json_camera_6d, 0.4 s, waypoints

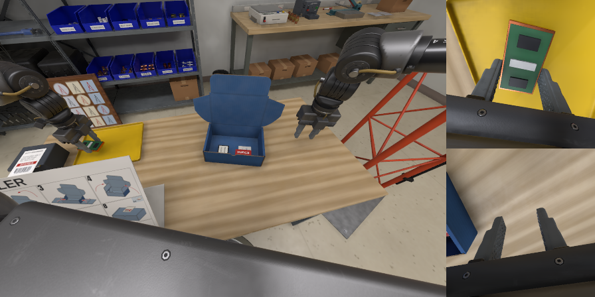R 309 -52 565, 1 57 82, 99 8 -7, 44. L -554 -16 630, 0 60 80, 9 -80 59, 50. Base. Head 10 54. Camera 559, 0 -59 -80
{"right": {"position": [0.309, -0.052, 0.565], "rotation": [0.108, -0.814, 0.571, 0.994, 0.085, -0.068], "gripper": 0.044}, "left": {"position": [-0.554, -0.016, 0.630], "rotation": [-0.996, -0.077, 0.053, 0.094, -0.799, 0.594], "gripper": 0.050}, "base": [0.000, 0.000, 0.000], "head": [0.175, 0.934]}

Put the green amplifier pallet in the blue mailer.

{"right": {"position": [0.309, -0.052, 0.565], "rotation": [0.108, -0.814, 0.571, 0.994, 0.085, -0.068], "gripper": 0.044}, "left": {"position": [-0.481, -0.044, 0.594], "rotation": [-0.860, -0.412, 0.303, 0.511, -0.689, 0.513], "gripper": 0.040}, "base": [0.000, 0.000, 0.000], "head": [0.174, 0.934]}
